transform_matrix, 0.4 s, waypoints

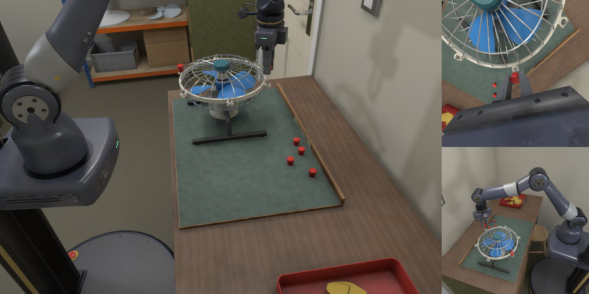R 606 225 1036, 1 0 -100, 39 92 1, 18. Base. Camera 474 -633 1465, -1 77 -64, 100 -2 -4
matrix: -0.921 0.388 0.010 0.606 0.388 0.921 0.004 0.225 -0.007 0.008 -1.000 1.036; gripper: 0.018
base: 0.000 0.000 0.000

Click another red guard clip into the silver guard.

matrix: -0.921 0.388 0.009 0.606 0.389 0.921 0.004 0.224 -0.006 0.007 -1.000 1.010; gripper: 0.000
